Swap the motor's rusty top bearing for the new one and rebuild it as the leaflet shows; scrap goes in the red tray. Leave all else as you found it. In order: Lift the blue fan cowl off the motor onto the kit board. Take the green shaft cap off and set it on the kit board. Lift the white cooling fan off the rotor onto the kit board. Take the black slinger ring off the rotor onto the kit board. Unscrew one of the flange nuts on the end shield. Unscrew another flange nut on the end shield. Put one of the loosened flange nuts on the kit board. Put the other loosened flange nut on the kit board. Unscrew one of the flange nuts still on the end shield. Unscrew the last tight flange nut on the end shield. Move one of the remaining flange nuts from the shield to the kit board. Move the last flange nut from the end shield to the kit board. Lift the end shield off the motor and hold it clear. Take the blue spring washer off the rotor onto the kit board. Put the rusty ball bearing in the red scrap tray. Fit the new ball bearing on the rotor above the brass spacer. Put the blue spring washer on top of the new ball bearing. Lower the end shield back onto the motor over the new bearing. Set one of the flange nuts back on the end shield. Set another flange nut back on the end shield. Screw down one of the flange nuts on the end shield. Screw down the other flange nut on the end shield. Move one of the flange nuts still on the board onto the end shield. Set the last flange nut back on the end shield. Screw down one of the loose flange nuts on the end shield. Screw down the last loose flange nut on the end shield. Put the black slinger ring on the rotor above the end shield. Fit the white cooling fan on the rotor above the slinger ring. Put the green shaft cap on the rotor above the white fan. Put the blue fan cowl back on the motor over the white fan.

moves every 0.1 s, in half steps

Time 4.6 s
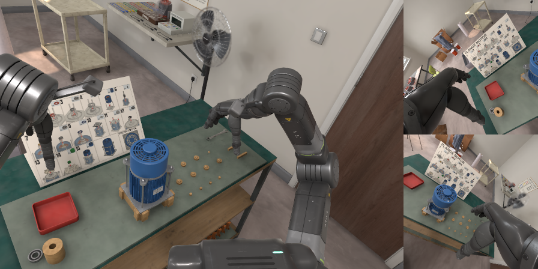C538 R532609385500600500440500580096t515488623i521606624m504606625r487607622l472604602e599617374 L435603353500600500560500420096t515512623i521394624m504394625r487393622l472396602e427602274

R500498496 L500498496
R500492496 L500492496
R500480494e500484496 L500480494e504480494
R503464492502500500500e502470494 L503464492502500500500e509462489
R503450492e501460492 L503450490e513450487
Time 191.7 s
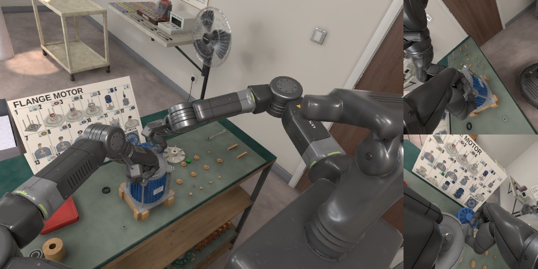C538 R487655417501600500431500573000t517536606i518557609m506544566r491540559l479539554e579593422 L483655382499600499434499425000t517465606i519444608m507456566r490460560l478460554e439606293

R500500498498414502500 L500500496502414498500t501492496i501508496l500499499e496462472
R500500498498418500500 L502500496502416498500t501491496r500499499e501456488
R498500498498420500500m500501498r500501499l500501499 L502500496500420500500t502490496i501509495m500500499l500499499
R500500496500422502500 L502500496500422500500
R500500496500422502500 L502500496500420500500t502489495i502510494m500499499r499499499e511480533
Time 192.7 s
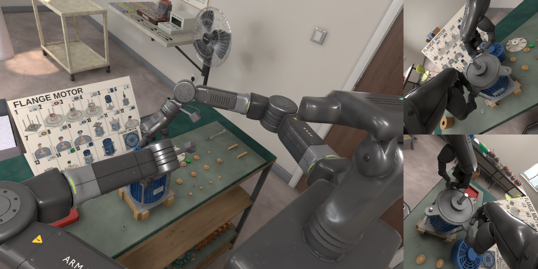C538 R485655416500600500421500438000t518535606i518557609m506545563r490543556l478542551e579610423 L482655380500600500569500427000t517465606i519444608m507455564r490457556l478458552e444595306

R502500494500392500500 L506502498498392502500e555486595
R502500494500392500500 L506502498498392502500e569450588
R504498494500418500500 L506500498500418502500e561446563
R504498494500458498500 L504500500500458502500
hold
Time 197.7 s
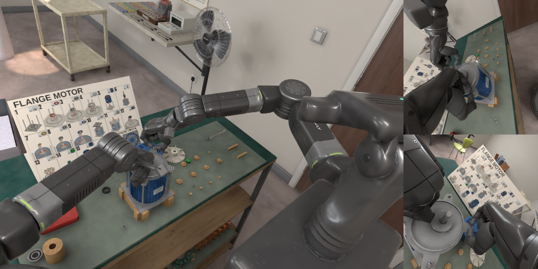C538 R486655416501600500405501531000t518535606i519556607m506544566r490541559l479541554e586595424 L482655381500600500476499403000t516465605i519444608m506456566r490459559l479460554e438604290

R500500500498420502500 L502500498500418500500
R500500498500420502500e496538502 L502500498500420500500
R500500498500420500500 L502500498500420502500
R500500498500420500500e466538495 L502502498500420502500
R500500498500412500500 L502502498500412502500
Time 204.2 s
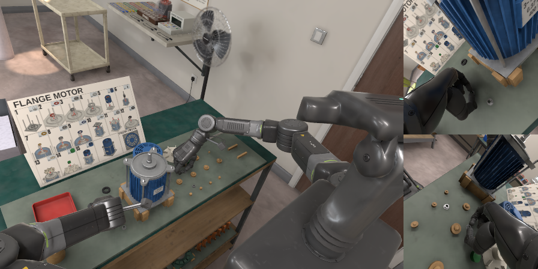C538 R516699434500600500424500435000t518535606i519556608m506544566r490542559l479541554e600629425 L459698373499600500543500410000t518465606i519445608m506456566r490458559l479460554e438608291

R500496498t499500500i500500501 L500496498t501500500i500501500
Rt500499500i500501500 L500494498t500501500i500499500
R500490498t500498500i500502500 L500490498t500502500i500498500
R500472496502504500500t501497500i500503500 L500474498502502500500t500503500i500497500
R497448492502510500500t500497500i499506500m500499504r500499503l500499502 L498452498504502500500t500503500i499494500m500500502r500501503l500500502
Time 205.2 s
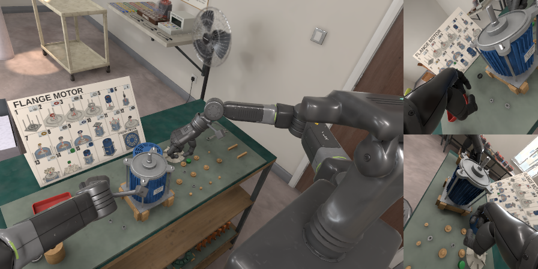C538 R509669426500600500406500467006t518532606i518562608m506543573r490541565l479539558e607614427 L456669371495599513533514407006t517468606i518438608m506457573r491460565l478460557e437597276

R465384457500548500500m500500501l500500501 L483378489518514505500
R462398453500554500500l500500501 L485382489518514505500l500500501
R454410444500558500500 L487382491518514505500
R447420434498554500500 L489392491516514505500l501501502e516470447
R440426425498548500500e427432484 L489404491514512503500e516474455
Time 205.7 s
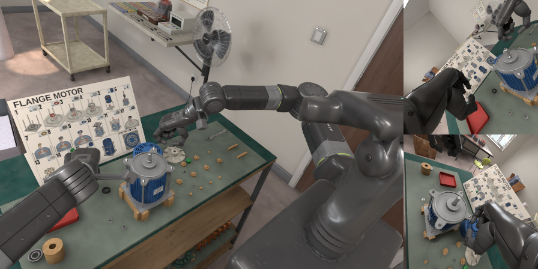C538 R497645412501600500401501512006t518532606i518562608m506543574r490540566l479539559e600596426 L452640369493596529520529407006t517468606i518438608m506457574r490460566l479460559e440588258

R438432425500544502500e418434477 L491424493512508503500l500501501e513482465
R445440431500540502500e420440472 L494444494508506503500
R458454447500534500500 L498470496
R471464462500526500500
R486480479
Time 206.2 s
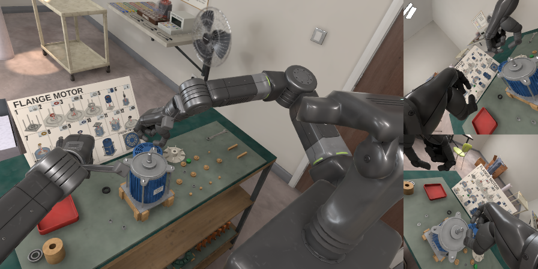C538 R485633398500600500409500541006t518532606i518562608m506543574r490540566l479539559e582582419 L450630368493594533517534407006t517468606i518438608m506457574r490460566l478461560e442585253

hold
hold
R504498500
hold
hold
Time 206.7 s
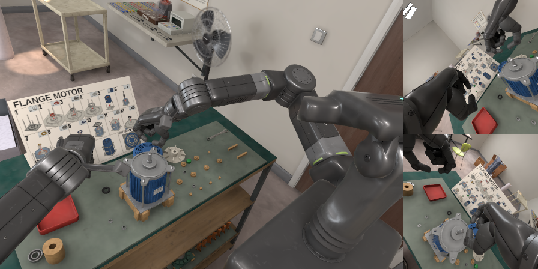C538 R485633398500600500409500541006t518532606i518562608m506543574r490540566l479539559e580582419 L451630369493594533517534407006t517468606i518438608m506457574r490460566l478461560e442585253

R504498500
hold
hold
hold
Rt499499502i499501502m500500501
Rt500493509i499510511m499501512
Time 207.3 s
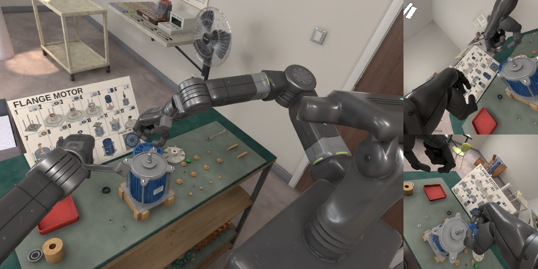C538 R485633398500600500409500541007t518531607i518563609m506543575r490540566l479539559e581582419 L451630369493594533517534407006t517468606i518438608m506457574r490460566l478461560e442585253

Rt500478517i499525517m498510532
Rt499465516i503536514m497537547
Rt498465508i504532504m500558538
Rt498477500i506517499m502545518
Rt498490498i504506499m503527502
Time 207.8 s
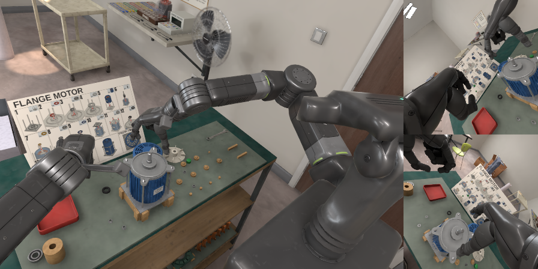C538 R485633398500600500409500541096t516490624i522605624m506596626r490540566l479539559e581582419 L451630369493594533517534407006t517468606i518438608m506457574r490460566l478461560e442585253

Rt499496499i503502500m501513499
Rm500508500
R504504498t500507501i500497501m500495500
R504528498t500511501i500491501m500488500
R504552500500502500500t500512501i500486501m500488500
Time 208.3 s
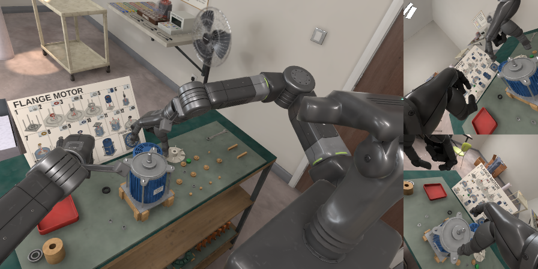C538 R485637398500600500409500541086t515496624i523599626m506596625r490540566l479539559e580583419 L451630368493594533517534407006t517468606i518438608m506457574r490460566l478461560e442585253

R504568500t500513500i500488500m500489500
R504570500t500513500i500490500m500488500e493530508
R504558498t500502500i500501500m500499500e496524506
R504540498t500506500i500496500m500497500r500500499l500501499e498516504
R504520498t500503500i500498500m500497500r500500501l500500501
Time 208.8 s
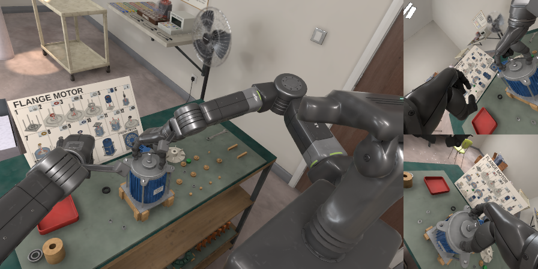C538 R485651398500600500409500542065t515508624i523588626m506587625r490541565l478539559e579590421 L451630369493594533517534407006t517468606i518438608m506457574r490460566l478461560e442585253

hold
Ri500496500r500500501
hold
Rt500501500i500501500m500499500
Rt500506500i500500499m500497500r500500498l501501498
Rt500503500i500497500r500500499l501501500
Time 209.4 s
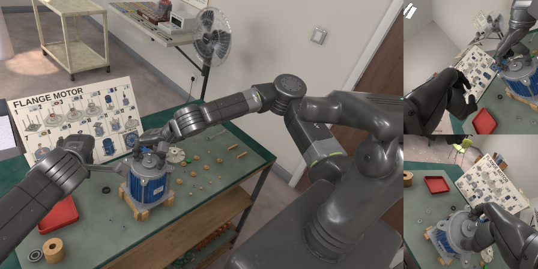C538 R485652398500600500409500542057t515512624i523585626m506582626r490541566l478539560e579590421 L451630369493594533517534407006t517468606i518438608m506457574r490460566l478461560e442585253

Rt500504500m500495500
Rt500504500i500495500m500495500r500500501l500500501
Ri500495500m500495500
Rt500504500i500495500m500495500
Rt500503500i500495500m500495500
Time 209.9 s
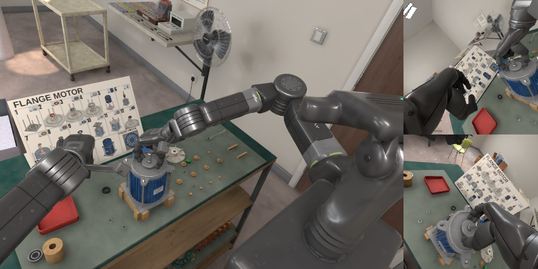C538 R485652398500600500409500542043t515518624i523578625m506575626r490540566l479539560e579590421 L451630368493594533517534407006t517468606i518438608m506457574r490460566l478461560e442585253

Rt500504500i500495500m500499500
Ri500495500
Rt499499500i500495500
Rt500503499i500498499m500496499
Rt500511498i500495499m500493498r500500498l500500498
Rt501520496i499492498m500490497r500500497l501500497
R504494500t501521495i499490498m500490497
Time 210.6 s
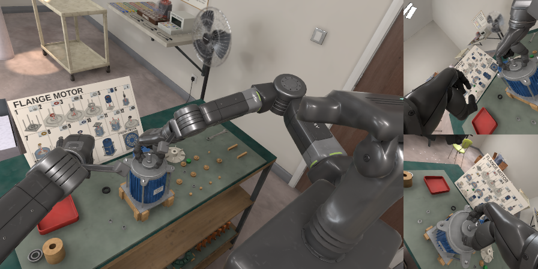C538 R485652398500600500409500542038t515521624i524573625m506574625r490540565l479539558e579590421 L450630369493594533517534407006t517468606i518438608m506457574r490460566l478461560e442585253

R502480500m500489497r500500497l501501497
R502462500i499490498r500500497
R502440500l500500498
R504424500r500500497l500500498
R502424498
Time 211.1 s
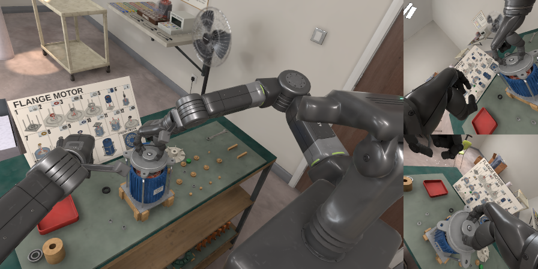C538 R485642398500600500409500542037t515521624i524573625m506574625r490540561l479540555e580586420 L451630369493594533517534407006t517468606i518438608m506457574r490460566l478461560e442585253

R504438498r500501497l500501498e507470492
R504466500e504480494
R502484500r500501498l500501498
hold
hold
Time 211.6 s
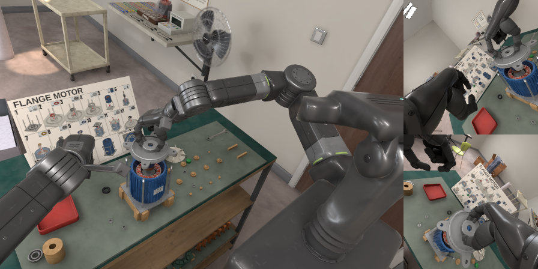C538 R485634398500600500409500542037t515521624i524573625m506574625r490541557l478541552e581582419 L451630369493594533517534407006t517468606i518438608m506457574r490460566l478461560e442585253

R506496502t502519496r499501499l500501499 L506498502t500501500
R517494513 L525502518496500498500t500506501i499494500
R530490528 L547508538490502495500t500512500i499489499
R549488546 L568514559485502493500t500509499i499489499
R562486559 L579518570481500490500t499507500e507456613
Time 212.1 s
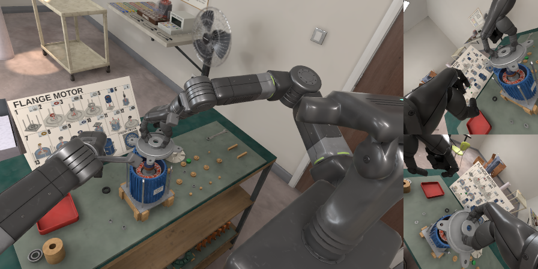C538 R490633403500600500409500542037t516521624i524572625m506573625r490542556l478542551e587583421 L458632375497596527517528405020t517478606i517428607m506457574r490460566l478461560e442581265

R569488566 L585518573481500490500t499503500e517458620
R571488568 L585518571481500490500e523468618
R573494568 L583524569483502491500e529478617
R573498568 L577532566483502491500
R569502568e578520500 L560550553483502491500
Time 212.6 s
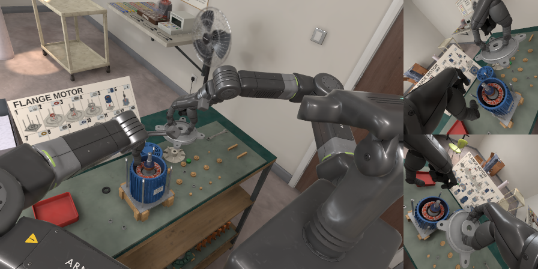C538 R508632421500600500409500542037t516521624i524572625m506573625r490542556l478542551e608587424 L479639393505599510518509402025t516481606i517426607m506457574r490460566l478461560e448573295

R567502565e570522498 L541564535483500491500
R558504557500500500500e563518495 L519562516489500493500
R549504546 L506548502
R537502535 L498528496
R526498524
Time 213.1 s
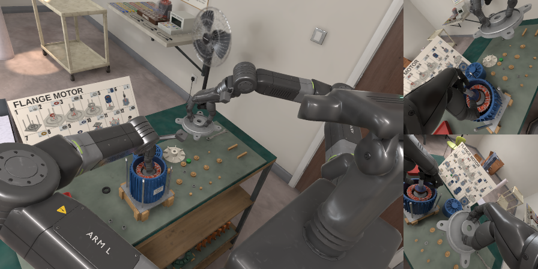C538 R522634436500600500409500542037t516521624i524572625m506573625r490542556l478542551e623592423 L485653398510599501518499402025t516481606i517426607m506457574r490460566l478461560e450579306

R515498511 L500500496
R506496502
hold
hold
hold
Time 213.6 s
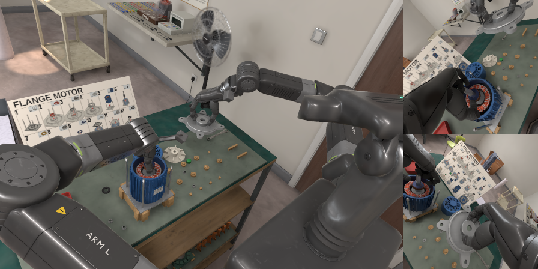C538 R524634437500600500409500542037t516521624i524572625m506573625r490542556l478542551e624593422 L485653398510599501518500402025t516481606i517426607m506457574r490460566l478461560e450579306

hold
R498494494 L498496496
Lm499500501
L498496496
R498496496
hold
Lm501500499
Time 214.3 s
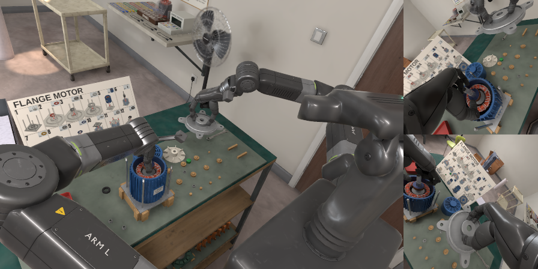C538 R524634437500600500409500542037t516521624i524572625m506573625r490542556l478542551e624593422 L485653398510599502518500402025t516481606i517426607m505457575r490460566l478461560e450579306

hold
L500506496
L500514496
L498516496
L498512496
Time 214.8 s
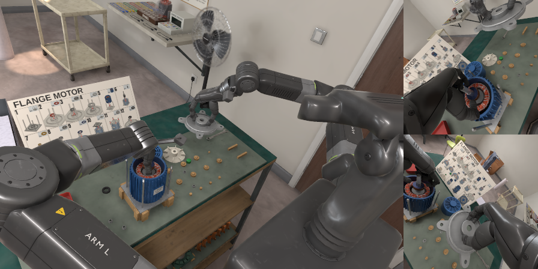C538 R524634437500600500409500542037t516521624i524572625m506573625r490542556l478542551e624593422 L485655398510599501518500402025t516481606i517426607m506457574r490460566l478461560e449581307

L498506496
L500502496
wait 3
Lt501496500i501505500
hold
Li500505500
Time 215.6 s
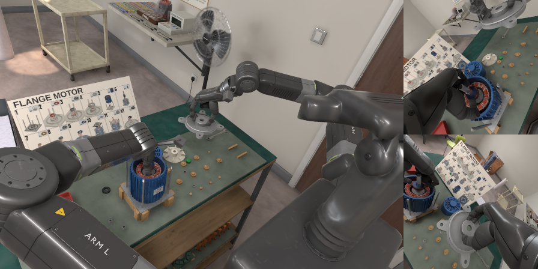C538 R524634437500600500409500542037t516521624i524572625m506573625r490542556l478542551e624593422 L485656398510599501518500402020t517478606i517429607m506457574r490460566l478461560e449581307

Rt500520495r500501499 Li500505500
Lt500497500i500504500
Li500505500
Lt500501500i500501500
Lt500499499i500503499l501500499
Lt500496499i501505498m500500497r500500497l501500497
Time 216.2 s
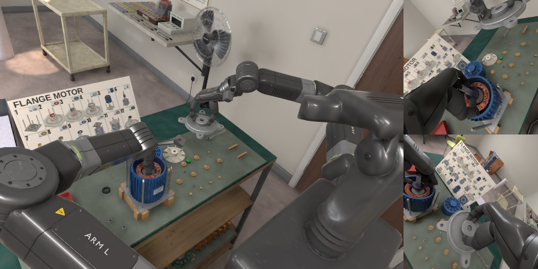C538 R524634437500600500409500542037t515521624i524572625m506573625r490543556l478542551e624593422 L485656398510599502518500402016t517476606i517433608m506457574r491460566l479461559e449581307

Lt500494498i501506497
L500494496m500500497
L500488496t500494498i501508497m500500497r499500497l501500497
L500476498m500500497
L500466498m500500497r500500497
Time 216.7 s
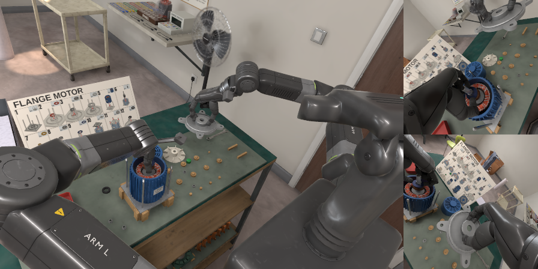C538 R523634437500600500409500542037t515521624i524572625m506573625r490543556l478542551e624593422 L485653398510599501518500402016t517475607i517433608m507457569r490460561l479461555e449580306

L500458496m500500497r500499497l500500498e507476491
Rt502520495 L500452496
L500452496m500500497r500499497l500499498
L500456498
L498470498
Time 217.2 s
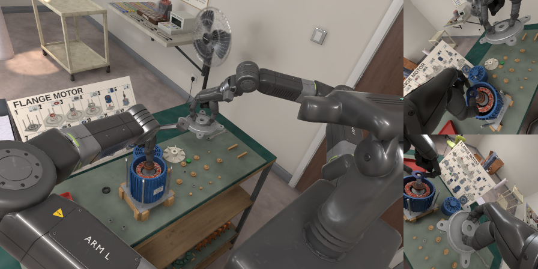C538 R524634437500600500409500542037t516521624i524572625m506573625r490543556l478542551e624593422 L485642398510599502518500402016t517476607i517433608m507456565r490459557l479460552e450575304

L498484498m500499498r499499499l500499499
hold
L500498496
Lm500499499r500499499l500499499
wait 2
L492492493
L485488491
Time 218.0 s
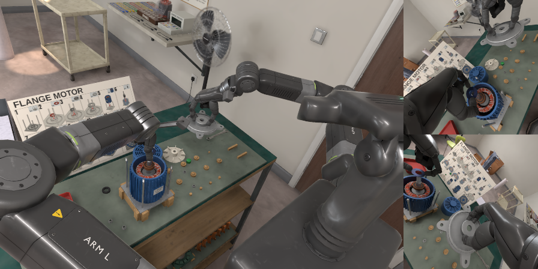C538 R524634437500600500409500542037t516521624i524572625m506573625r490543556l478542551e624593422 L484641398510599501518500402017t517476607i517433608m507455562r490457556l478458551e450575303

L473482486
L465482483
L455494480e484508471
L448514478e482514471
L440532473e479522466
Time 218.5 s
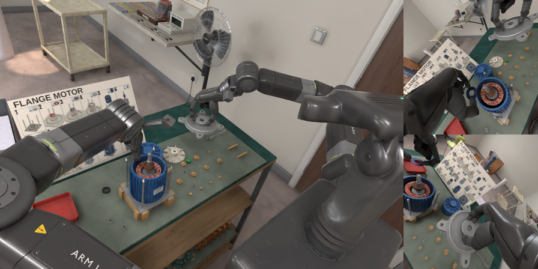C538 R524634437500600500409500542037t516521624i524572625m506573625r490543556l478542551e624593422 L475640394510599502518500402017t517476607i517433608m507455562r490457556l478458551e447576296

L438542473
L442550475
L448556478
L455564480
L463570483e487536491
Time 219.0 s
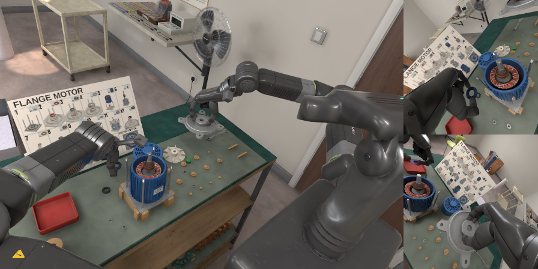C538 R523634437500600500409500542037t516521624i524572625m506573625r490543556l478542551e624593422 L460654389510599502518500402017t517476607i517433608m507455562r490457556l478458551e441585290

L471574486502500500500e490532497
L475576488
L477576488
L479578488
L479576488
